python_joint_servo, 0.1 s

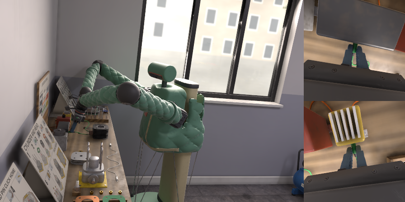R joints 124 54 -123 132 -99 72 -92, 637 -234 57, 32 -7 -94, -20 -98 0, 11. L joints 118 31 -115 119 -93 64 -104, 691 15 58, 30 -7 -95, -21 -98 0, 11. Torso joints 514. Camera 1011 1782 715, -43 -88 -23, -90 41 12
right.servo_j([2.170, 0.939, -2.154, 2.302, -1.724, 1.259, -1.602])
right.gripper.move(0.011)
left.servo_j([2.051, 0.538, -2.014, 2.081, -1.615, 1.123, -1.824])
left.gripper.move(0.011)
torso.move(0.514)

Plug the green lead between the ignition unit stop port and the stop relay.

right.servo_j([2.170, 0.941, -2.154, 2.306, -1.732, 1.259, -1.597])
right.gripper.move(0.000)
left.servo_j([2.054, 0.539, -2.015, 2.086, -1.622, 1.123, -1.818])
left.gripper.move(0.000)
